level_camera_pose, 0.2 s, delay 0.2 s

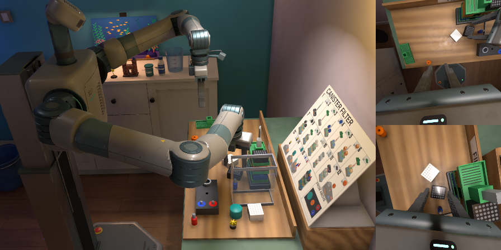R 136 845 1083, 8 97 23, 93 1 -36, 60. L 20 670 1278, 0 100 0, 1 0 -100, 38. Base. Camera 1720, -3 52 85, 100 5 0
R534711521508597523593501464060 L505667569500600500501500400038 B500500500

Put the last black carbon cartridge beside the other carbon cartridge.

R534720521
